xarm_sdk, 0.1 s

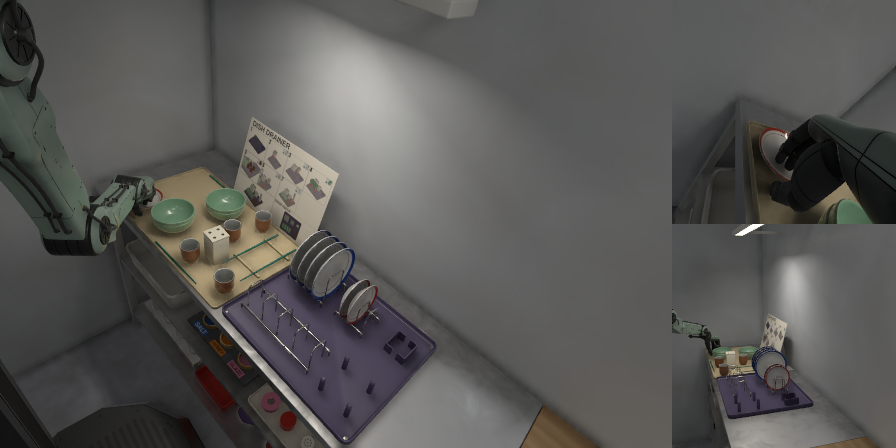R 378 517 829, 11 20 -97, 47 85 23, 27, tips 19 33 148, 30 80 150, 8 80 150, -13 48 79. Base. Camera 60 -622 1729, 59 51 -63, 74 -65 16
arm.set_servo_cartesian([377.8, 516.9, 828.5, 166.8, 0.1, 151.0])
arm.set_gripper_position(202)
arm.move_thumb(19.2, 33.3, 148.5)
arm.move_index(30.4, 79.7, 149.9)
arm.move_middle(8.3, 79.9, 149.7)
arm.move_ring(-13.3, 48.5, 79.4)
base.move(0.0, 0.0, 0.0)

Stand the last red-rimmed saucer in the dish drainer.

arm.set_servo_cartesian([377.6, 516.9, 826.8, 166.8, 0.1, 151.0])
arm.set_gripper_position(145)
arm.move_thumb(19.5, 37.1, 148.5)
arm.move_index(30.4, 75.2, 149.9)
arm.move_middle(8.3, 74.9, 149.7)
arm.move_ring(-13.3, 48.6, 79.2)
